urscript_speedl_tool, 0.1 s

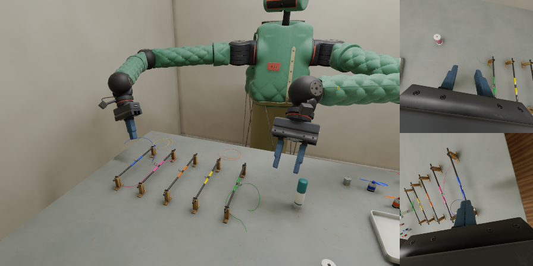R -264 392 778, 22 88 -42, -79 41 45, 0. L 216 344 492, -32 79 -53, -86 0 51, 40. Camera 1304, -1 44 90, 100 2 0

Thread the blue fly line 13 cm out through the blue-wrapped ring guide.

speedl(in_tool([-0.059, 0.004, 0.089, 0.11, -0.07, 0.04]), a=5) # right
rq_move(251) # right
speedl(in_tool([0.000, -0.001, 0.000, 0.00, 0.00, 0.00]), a=5) # left
rq_move(162) # left
